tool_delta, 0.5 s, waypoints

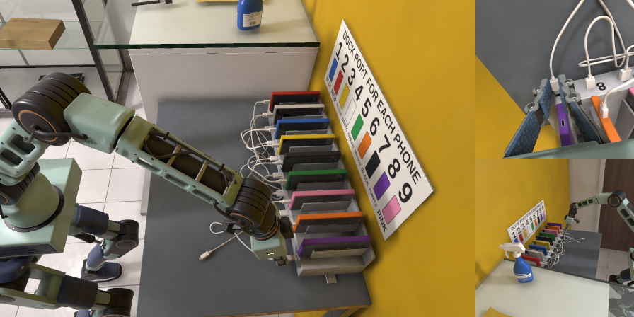R 137 752 290, 35 94 3, -8 0 100, 15. Base. Camera 802, 3 79 61, 100 -4 0

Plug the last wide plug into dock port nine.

R478500508500499500485 B500500500
